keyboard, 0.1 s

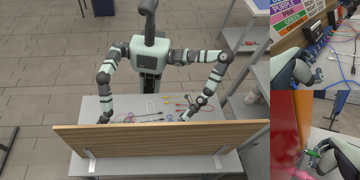R -321 1219 435, 8 79 -61, -97 21 15, 2, tips 13 30 90, 17 50 92, 6 38 52, -8 36 46. L 270 1097 549, -39 90 19, 47 1 88, 10, tips 14 -23 91, 14 -56 92, 5 -36 63, -8 -34 56. Base. Camera 1247, -2 81 59, 100 3 0

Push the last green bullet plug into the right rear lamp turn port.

R> s1 x2
